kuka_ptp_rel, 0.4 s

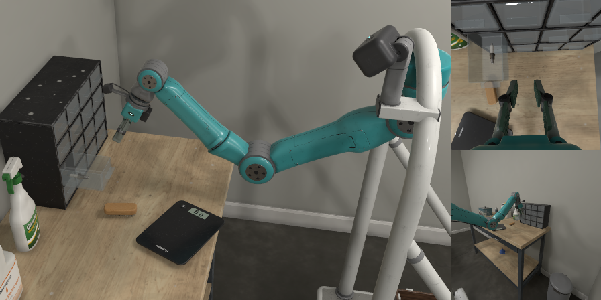R joints 0 54 81 0 -107 0, 1102 -4 191, 46 0 -89, -1 -100 0, 31. Camera 624 1345 1132, 10 -81 -58, -99 -15 4

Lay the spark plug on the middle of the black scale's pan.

PTP_REL {A1 -5.99, A2 4.53, A3 -8.28, A4 -3.18, A5 4.54, A6 4.46}
